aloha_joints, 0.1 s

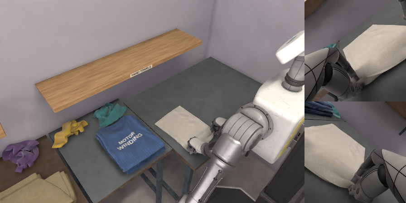R joints 23 39 -99 123 -33 -91 104, 350 -95 17, 22 1 -98, 97 4 22, 0, tips 17 40 132, 18 59 134, 7 48 68, -11 46 60. L joints 0 37 -76 122 -42 -75 83, 339 105 18, 23 -2 -97, -97 6 -23, 0, tips 17 -40 133, 18 -60 134, 7 -49 68, -11 -47 60. Torso joints 812. Base. Camera -136 809 1139, 57 -47 -67, -64 -77 0
[-0.006, 0.645, -1.327, 2.134, -0.727, -1.317, 1.452, 0.00, 0.017, -0.040, 0.133, 0.018, -0.060, 0.134, 0.007, -0.049, 0.068, -0.011, -0.047, 0.060, 0.397, 0.685, -1.734, 2.139, -0.581, -1.581, 1.808, 0.00, 0.017, 0.040, 0.132, 0.018, 0.059, 0.134, 0.007, 0.048, 0.068, -0.011, 0.046, 0.060, 0.812, 0.000, 0.000, 0.000]

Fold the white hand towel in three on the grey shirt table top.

[-0.012, 0.645, -1.329, 2.110, -0.770, -1.295, 1.477, 0.00, 0.018, -0.051, 0.130, 0.020, -0.050, 0.131, 0.007, -0.049, 0.068, -0.011, -0.047, 0.060, 0.392, 0.684, -1.740, 2.113, -0.624, -1.571, 1.827, 0.00, 0.017, 0.050, 0.129, 0.019, 0.051, 0.131, 0.007, 0.048, 0.068, -0.011, 0.047, 0.060, 0.812, 0.000, 0.000, 0.000]
